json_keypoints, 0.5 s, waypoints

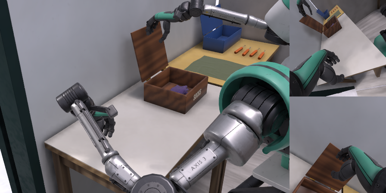R 712 -72 1090, 35 12 -93, 89 27 37, 48, tips 15 16 124, 21 79 125, 4 80 125, -12 80 122, -27 82 109. L 437 382 928, 1 0 -100, -44 90 -1, 46, tips 15 -16 124, 21 -77 125, 4 -78 125, -12 -78 121, -28 -80 109. Base. Camera -236 786 1504, 67 -57 -48, -64 -77 1
{"right": {"points": [669.8, -85.4, 1201.2, 681.5, -80.9, 1077.1, 742.3, -62.2, 1102.3], "thumb": [15.0, 16.0, 124.4], "index": [21.1, 78.9, 125.3], "middle": [4.0, 80.1, 125.3], "ring": [-12.3, 80.4, 121.8], "little": [-27.4, 82.1, 109.1]}, "left": {"points": [435.3, 382.2, 1048.2, 422.1, 411.5, 927.9, 451.2, 352.1, 928.4], "thumb": [14.9, -16.4, 124.2], "index": [21.2, -77.2, 125.3], "middle": [3.6, -77.8, 125.2], "ring": [-12.1, -77.5, 121.4], "little": [-27.8, -79.7, 109.2]}, "base": [0.0, 0.0, 0.000]}

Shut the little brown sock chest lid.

{"right": {"points": [678.7, -71.7, 1239.9, 701.7, -64.0, 1117.3, 761.1, -45.7, 1149.6], "thumb": [15.0, 13.8, 124.4], "index": [21.1, 79.7, 125.5], "middle": [3.9, 79.5, 125.1], "ring": [-12.3, 80.2, 121.7], "little": [-27.0, 81.7, 108.7]}, "left": {"points": [435.2, 382.2, 1048.2, 422.0, 411.5, 928.0, 451.0, 352.2, 928.5], "thumb": [14.7, -15.7, 124.4], "index": [21.1, -77.9, 125.5], "middle": [3.7, -77.9, 125.2], "little": [-27.7, -79.9, 109.2]}, "base": [-0.1, 0.0, 0.000]}
